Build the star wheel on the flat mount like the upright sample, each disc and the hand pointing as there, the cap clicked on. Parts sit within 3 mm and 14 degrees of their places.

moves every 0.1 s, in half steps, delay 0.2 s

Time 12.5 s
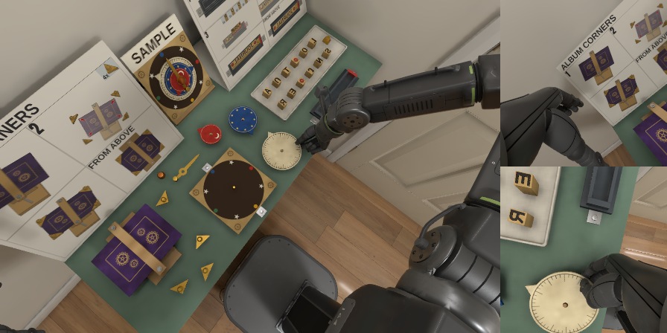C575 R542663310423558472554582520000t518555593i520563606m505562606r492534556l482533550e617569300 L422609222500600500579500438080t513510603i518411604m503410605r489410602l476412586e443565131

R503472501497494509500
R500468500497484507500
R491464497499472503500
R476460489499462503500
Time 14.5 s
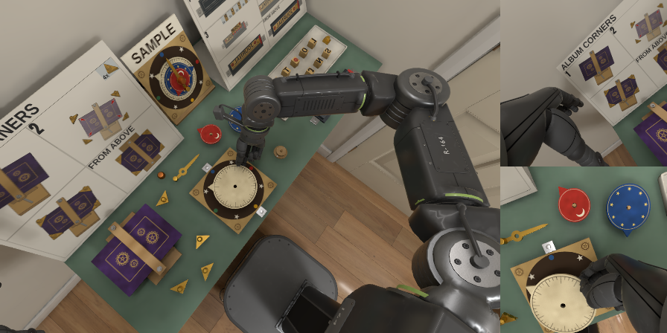C575 R502654289486553416509585552000t518556592i520561606m505560605r492534556l482533550e583604312 L421609222500600500579500438080t513510603i518411604m503410605r489410602l476412586e443565131

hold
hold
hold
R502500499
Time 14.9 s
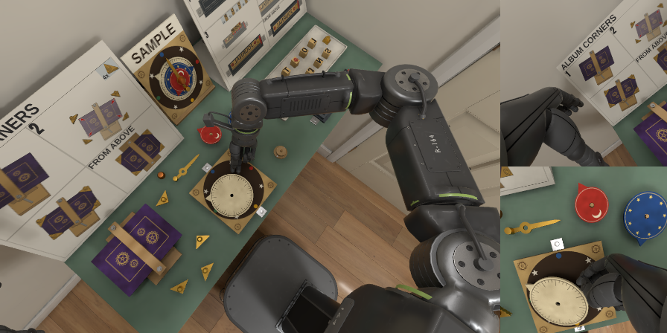C575 R501656288493553415504585552000t518557592i520561606m505560605r492534556l482533550e579603312 L422609222500600500579500438080t513510603i518411604m503410605r489410602l476412586e443565131

R502498499t498488506i500495499m500496500
R502498496513502498500t496467512i500499499m500501500e495482503
R503496493529504497500e494466506
R503494491543508496500t497473507i500502500m500502500e488452508
R502494489548508497500t498486502e478444507
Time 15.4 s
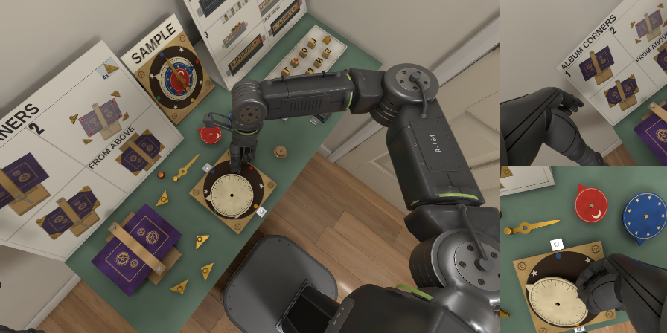C575 R501656288493558419505582557014t514532602i520559605m505560605r492534556l482533550e579601313 L422609222500600500579500438080t513510603i518411604m503410605r489410602l476412586e443565131

R502496489550508496500e470442505
R501498490549508494500e462442504
R501498490549508494500e450442500 Le498500501
R501500490546508493500e442444495
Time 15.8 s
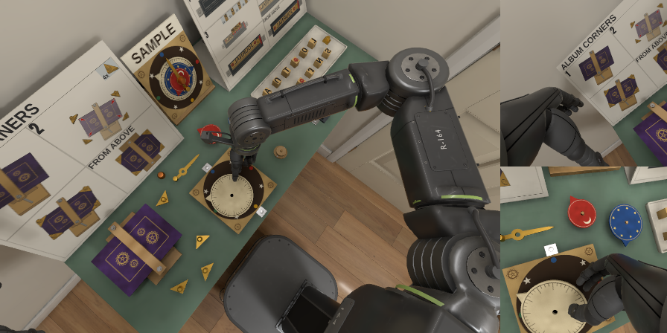C575 R501656287491580440511560579028t513519604i520560605m505560605r492534556l482533550e575592314 L421609222500600500579500438080t513510603i518411604m503410605r489410602l476412586e443565131

R502498492536506496500e453456495
hold
hold
hold
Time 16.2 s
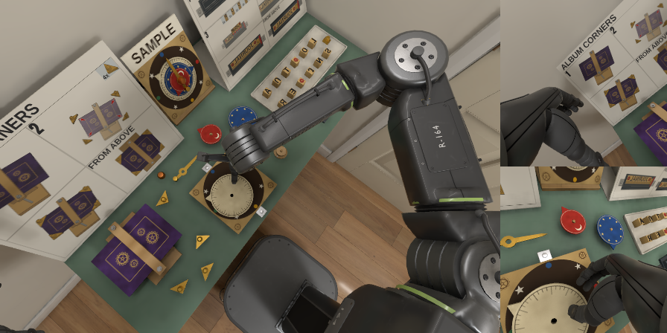C575 R501657286492589456515545588028t512519604i520560605m505560605r492534556l482533550e568584313 L421609222500600500579500438080t513510603i518411604m503410605r489410602l476412586e443565131

hold
hold
R502504499499500498500
R502510499e489494498
R501514497e486490497
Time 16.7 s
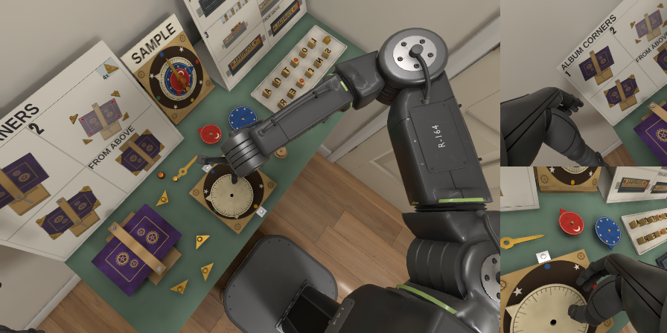C575 R501657286492590456515544588028t512519604i520560605m505560605r492534556l482533550e568584313 L421609222500600500579500438080t513510603i518411604m503410605r489410602l476412586e443565131

R502514496e486488497
R502510492e486490497
R501508487497500499500e486490497
R499506484496500501500e486488497
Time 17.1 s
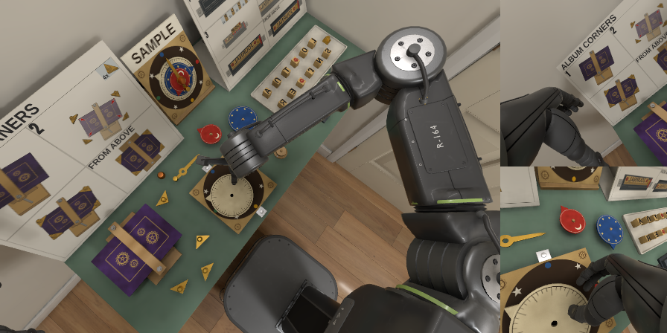C575 R501659286493590456515545588028t512519604i520560605m505560605r492534556l482533550e566583313 L421609222500600500579500438080t513510603i518411604m503410605r489410602l476412586e443565131

R498504482493500500500e489490498
R499502484487500502500e500494500
R500500486482500502500
R501500487479500504500
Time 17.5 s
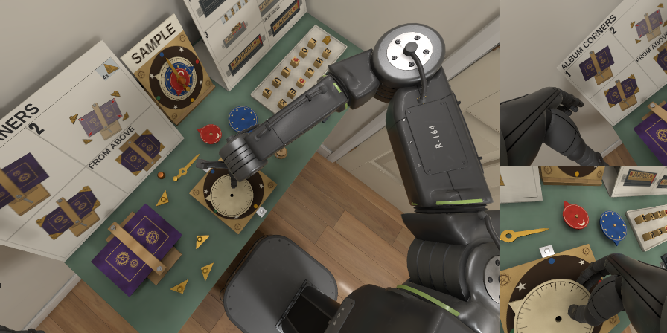C575 R501660283492588453515548586028t512519604i520560605m505560605r492534556l482533550e564581312 L421609222500600500579500438080t513510603i518411604m503410605r489410602l476412586e443565131

R499498488477500505500
R500496493483500504500
hold
R501494497
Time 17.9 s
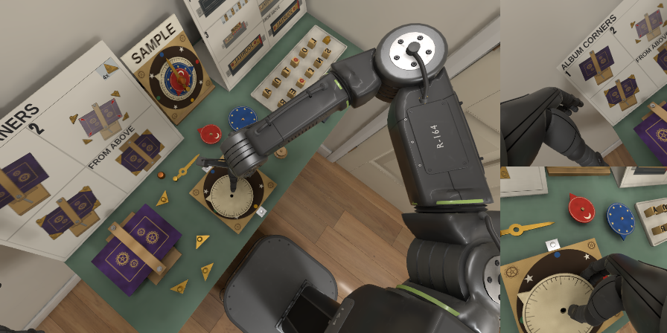C575 R500660281490582443514558580028t512519604i520560605m505560605r492534556l482533550e567582313 L422609222500600500579500438080t513510603i518411604m503410605r489410602l476412586e443565131

hold
hold
hold
hold
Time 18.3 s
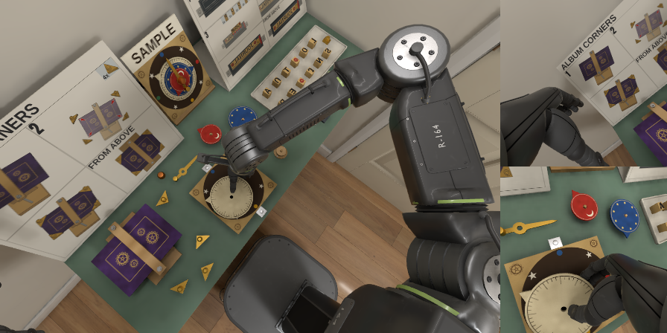C575 R500659281490581442514559579028t512519604i520560605m505560605r492534556l482533550e567582313 L421609222500600500579500438080t513510603i518411604m503410605r489410602l476412586e443565131

Rt500506501
R502500499t502516497
Rt503519495
Rt503519493
Rt503516493
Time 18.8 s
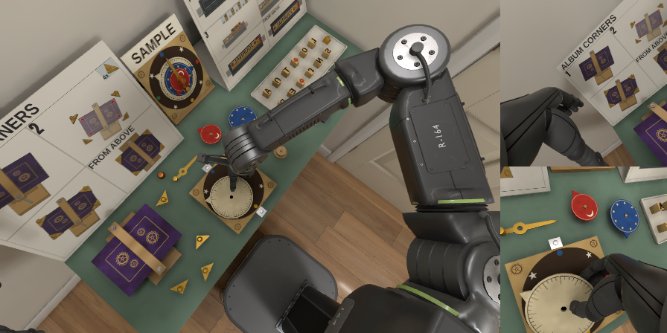C575 R500659281490581442514559579016t514532602i520560605m505560605r492534556l482533550e567582313 L421609222500600500579500438080t513510603i518411604m503410605r489410602l476412586e443565131

Rt502513494
Rt502511495
Rt502509496
Rt501508496
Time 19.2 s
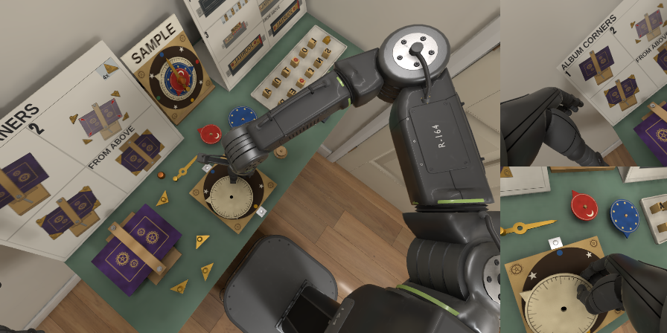C575 R500659281490581442514559579000t517549595i520560605m505560605r492534556l482533550e567582313 L421609222500600500579500438080t513510603i518411604m503410605r489410602l476412586e443565131

Rt501507497
hold
Rt500504499
Ri499497500
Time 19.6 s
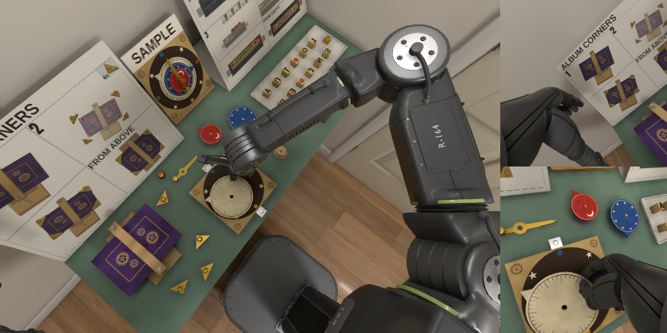C575 R500659281490581442514559579000t518553594i521562605m505562605r492534556l482533550e567582313 L421609222500600500579500438080t513510603i518411604m503410605r489410602l476412586e443565131

hold
Rt500502498m500497499
R502498499498500501500
R503496501491500501500
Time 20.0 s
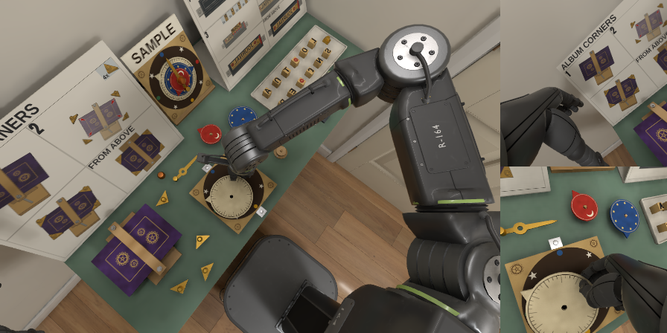C575 R500659281490581442514559579000t517553595i520563606m505562605r492534556l482533550e567582313 L421609222500600500579500438080t513510603i518411604m503410605r489410602l476412586e443565131

R502490503481502503500
R504486507470502505500
R505484511461502507500
R508486516456502510500
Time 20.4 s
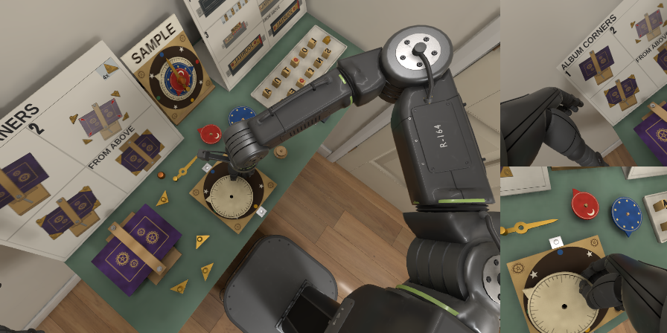C575 R500658281489575435514566574000t517553594i520562606m505561605r492534556l482533550e570583313 L421609222500600500579500438080t513510603i518411604m503410605r489410602l476412586e443565131

R507488522456502510500
R509492528465502509500
R511496531477502505500
R510500529
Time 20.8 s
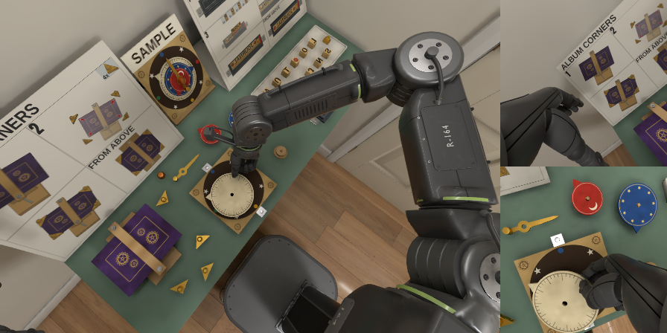C575 R501656284485557419511582556000t518553594i520562606m505561605r492534556l482533550e577587314 L422609222500600500579500438080t513510603i518411604m503410605r489410602l476412586e443565131

R510504522
R506506513498500501500
hold
hold
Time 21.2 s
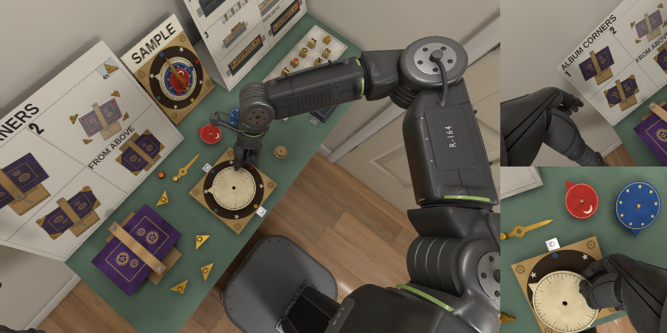C575 R503656288484553417510585552000t518553594i520562606m505561605r492534556l482533550e580588314 L422609222500600500579500438080t513510603i518411604m503410605r489410602l476412586e443565131

R502498499
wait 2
R500502500500498500500
R500506500500496500500
R500512500
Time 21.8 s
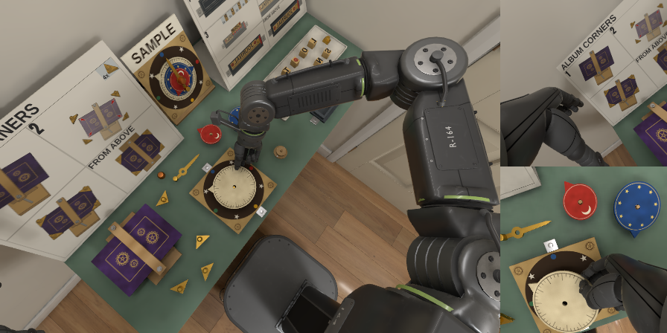C575 R503656288484553417510585552000t518553594i520562606m505561605r492534556l482533550e580589314 L422609222500600500579500438080t513510603i518411604m503410605r489410602l476412586e443565131

R500514500
R500516500
R502516499
R502516499
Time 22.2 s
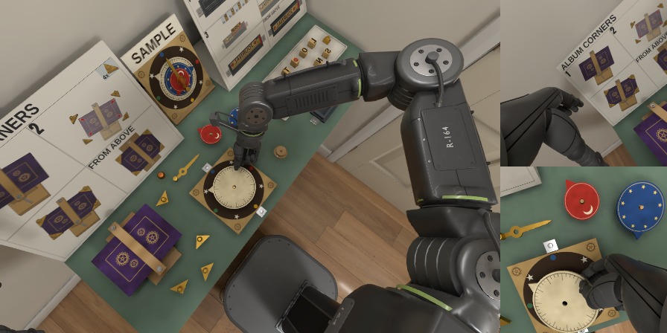C575 R502659288485553416509585552000t518553594i520562606m505561605r492534556l482533550e579589314 L421609222500600500579500438080t513510603i518411604m503410605r489410602l476412586e443565131

R502514499
R502510499e488496501
Re493496500
hold
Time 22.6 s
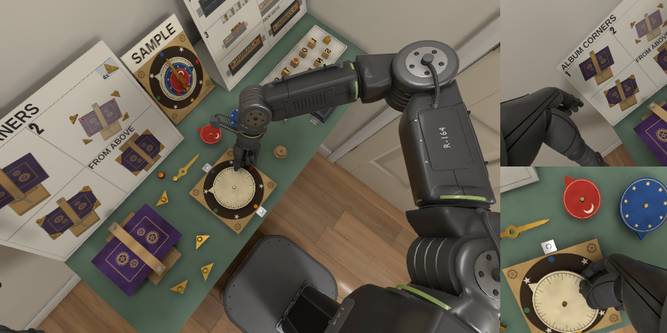C575 R502661288485553416509585552000t518553594i520562606m505561605r492534556l482533550e578590314 L422609222500600500579500438080t513510603i518411604m503410605r489410602l476412586e443565131

hold
R502500499t500502499i500498500
Rt500501500i500499500m500499500
R501500502t500499500i500501500m500501500
R502500503t500499500i500501500m500502500
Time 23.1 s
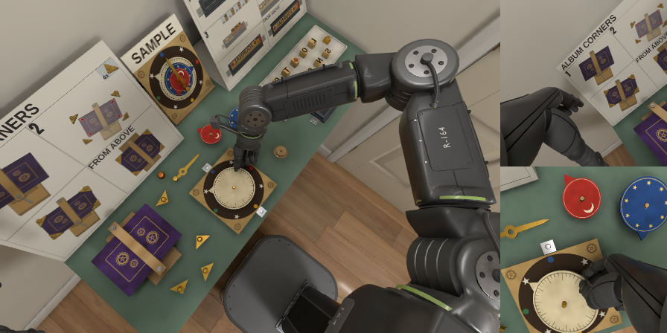C575 R502661289485553416509585552000t518553595i520562606m505560605r492534556l482533550e578590314 L422609222500600500579500438080t513510603i518411604m503410605r489410602l476412586e443565131

R503500508t500498500i500502500m500503500
R504500514t500497500i500503500m500504500
R505500518t500496501i500504500m500507500
R506500520i500502500m500508501
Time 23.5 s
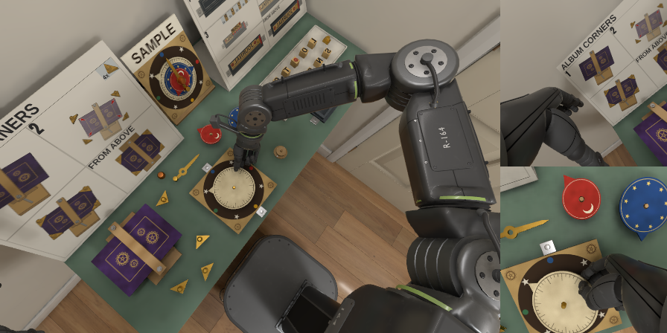C575 R502661289485553416509585552000t518551595i520564606m505560605r492534556l482533550e578590314 L421609222500600500579500438080t513510603i518411604m503410605r489410602l476412586e443565131

R505498523i500499500m500509501
R505494523t500499500i500497500m500510501
R506488520502510499500i500496500m500510501
R508482516504520499500i500496500m500510501
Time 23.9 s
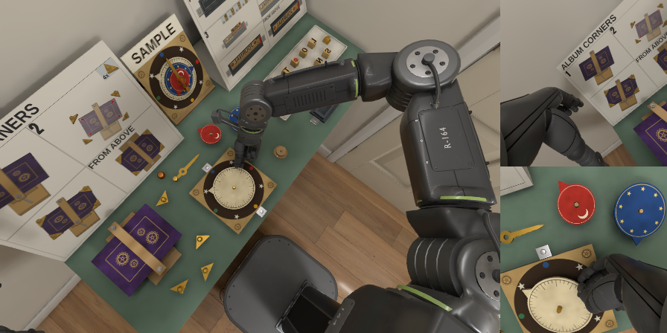C575 R503661293485553416509585552004t518547596i520565606m505562605r492534556l482533550e579590314 L422609222500600500579500438080t513510603i518411604m503410605r489410602l476412586e443565131

R513478520506534498500m500508500
R518476527509542499500m500503500
R523478538509548496500t498486506m500495500
R525482548509548496500t496479507m500492500
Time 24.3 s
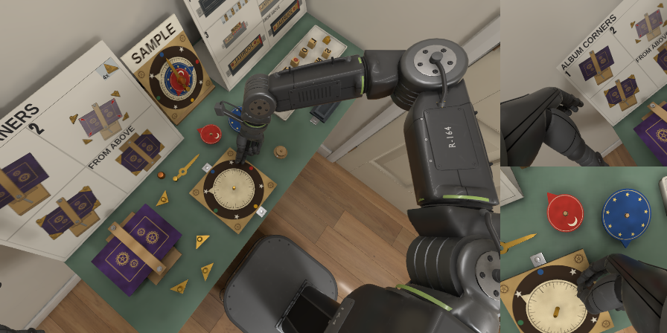C575 R504659296476555420516584553007t517547596i520561606m505572605r492534556l482533550e584588313 L421609222500600500579500438080t513510603i518411604m503410605r489410602l476412586e443565131

R528488561508550494500t496478507i500499500m500492500
R531492566508548494500t497484504m500494500
R534496569508550494500t498490502m500495500e535490491
R534496569508550494500e532492493
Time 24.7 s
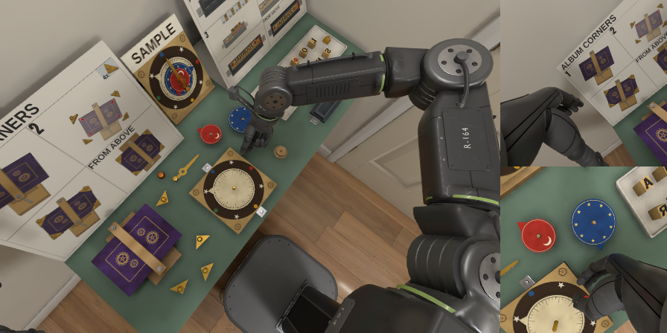C575 R507656305457560432532580550023t514527603i520561606m505564605r492534556l482533550e592587312 L422609222500600500579500438080t513510603i518411604m503410605r489410602l476412586e443565131

R532498570507550493500
R530498567507550493500t500498500
R528502563506548491500
R525506556506550491500
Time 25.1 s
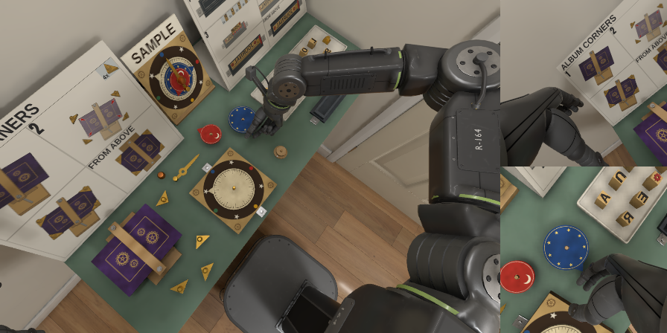C575 R512656317442564449548577542028t513520604i520560606m505560605r492534556l482533550e597586311 L422609222500600500579500438080t513510603i518411604m503410605r489410602l476412586e443565131

R522510548506550491500
R519516540505550489500
R514520529503550491500
R510522519503548491500
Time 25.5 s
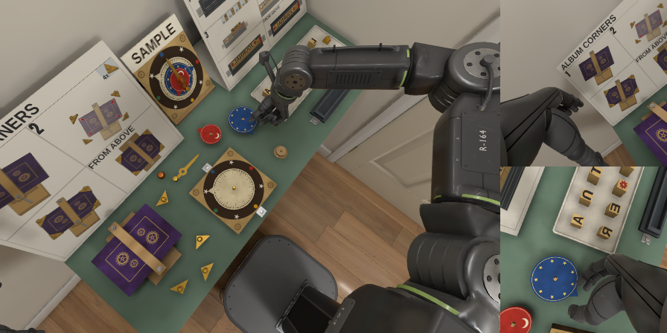C575 R516657327434568469562573529029t513519604i520560606m505560605r492534556l482533550e599587311 L422609222500600500579500438080t513510603i518411604m503410605r489410602l476412586e443565131

R507520510503544491500
R505518504503536493500
R503512501501524494500
hold
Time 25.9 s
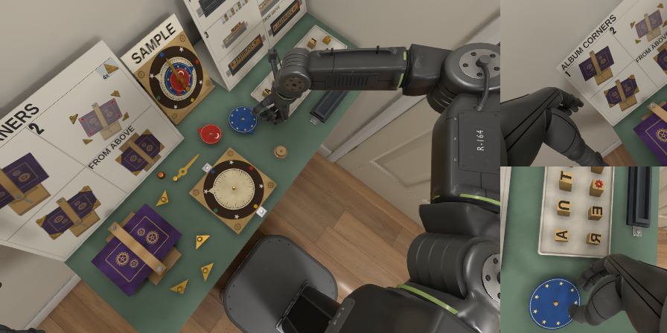C575 R517661331432572490572569510029t513519604i520560606m505560605r492534556l482533550e597587311 L422609222500600500579500438080t513510603i518411604m503410605r489410602l476412586e443565131

hold
hold
hold
R499506496501500502500
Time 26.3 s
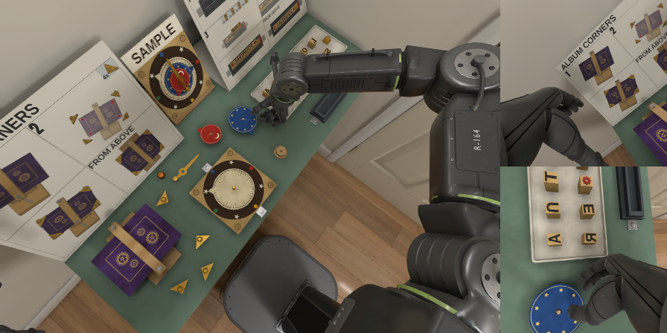C575 R518662332432573493573568507029t513519604i520560606m505560605r492534556l482533550e596588311 L422609222500600500579500438080t513510603i518411604m503410605r489410602l476412586e443565131

R498514497
R495520496
R493520497501502502500e484500506
R491514497
R488506496501500504500
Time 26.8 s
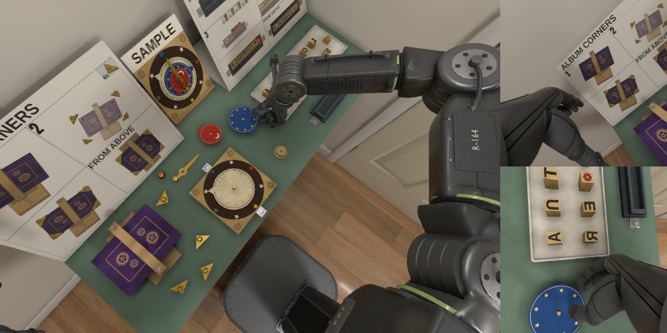C575 R517665331432573494573568507029t513519604i520560606m505560605r492534556l482533550e595588312 L422609222500600500579500438080t513510603i518411604m503410605r489410602l476412586e443565131

R486500497501500504500
R486498497500500507500
R488496496499500513500
R491494497498500518500
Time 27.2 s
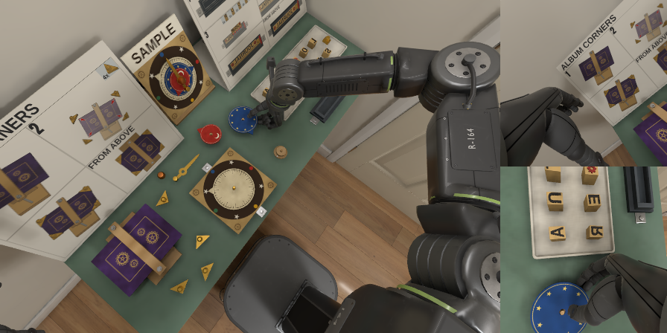C575 R515666331431572494571570507029t513519604i520560606m505560605r492534556l482533550e594588312 L422609222500600500579500438080t513510603i518411604m503410605r489410602l476412586e443565131

R493494497498500523500
R496494498498500523500
R499496498499500517500
hold
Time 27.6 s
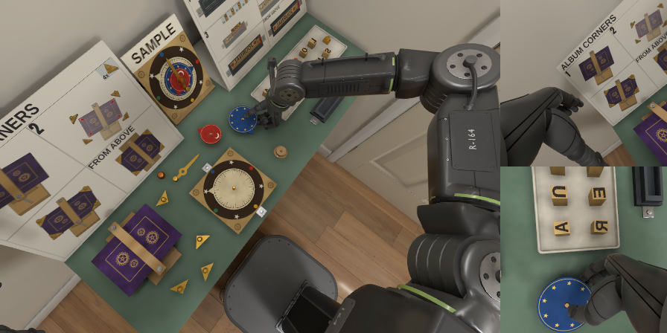C575 R513665331424565494564576506029t513519604i520560606m505560605r492534556l482533550e597589311 L422609222500600500579500438080t513510603i518411604m503410605r489410602l476412586e443565131

hold
hold
hold
Rt500507501
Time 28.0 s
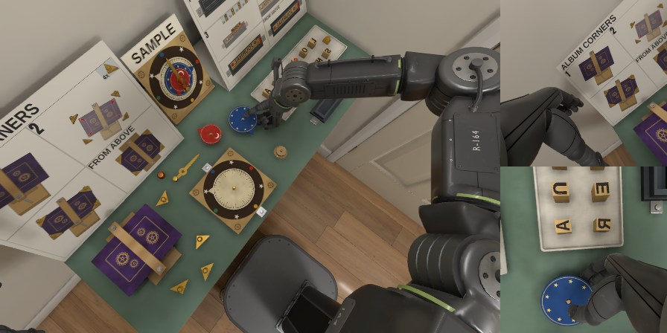C575 R512665331420560493560580506029t513519604i520560606m505560605r492534556l482533550e598589311 L422609222500600500579500438080t513510603i518411604m503410605r489410602l476412586e443565131

Rt502515497
Rt502519495
Rt503519494
Rt503516494
Rt503513494
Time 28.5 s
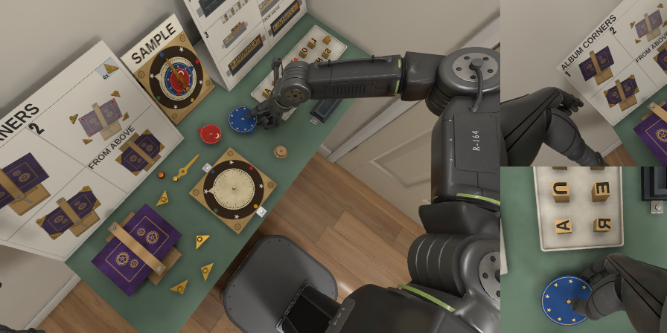C575 R512665331420560493560580506013t514534601i520560606m505560605r492534556l482533550e598589311 L422609222500600500579500438080t513510603i518411604m503410605r489410602l476412586e443565131

Rt502512494
Rt502511494
Rt501509496
Rt501509495
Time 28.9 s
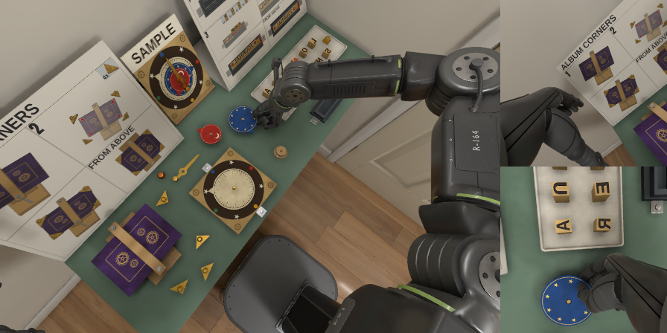C575 R512665331420560493560580506000t517550595i520560606m505560605r492534556l482533550e598589311 L422609222500600500579500438080t513510603i518411604m503410605r489410602l476412586e443565131

Rt501507496i500498499
Ri500497499m500498499
Rt501504497
Rm500497499
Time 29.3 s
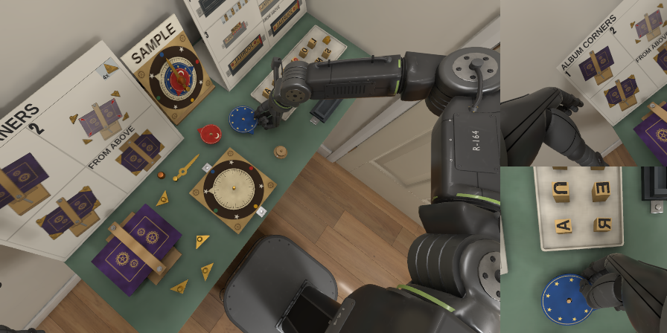C575 R512665331420560493560580506000t518555594i520563606m505562606r492534556l482533550e598589311 L422609222500600500579500438080t513510603i518411604m503410605r489410602l476412586e443565131

R502496499t500503498
R502492499
R502486499
R502482499
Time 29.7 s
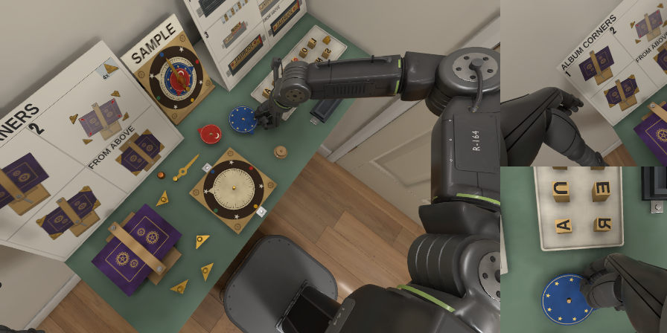C575 R512665331420560493560580506000t518554594i520563606m505562606r492534556l482533550e598589311 L422609222500600500579500438080t513510603i518411604m503410605r489410602l476412586e443565131

R502478499499500498500
R502476499
R501476497499494498500
R501476497500484500500
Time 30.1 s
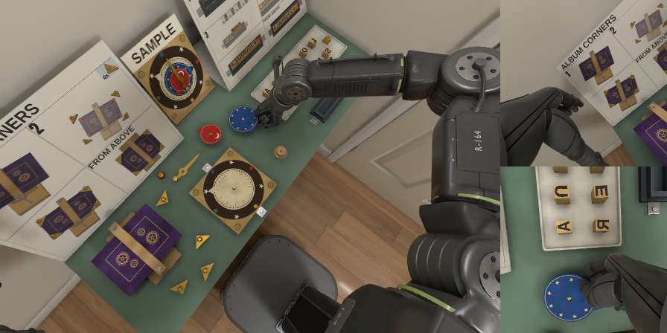C575 R512662331421560493560580505000t518554594i520563606m505562605r492534556l482533550e599589311 L422609222500600500579500438080t513510603i518411604m503410605r489410602l476412586e443565131

R499476498500472500500
R498474497500462500500
R496472491500454500500
R493470483500450500500
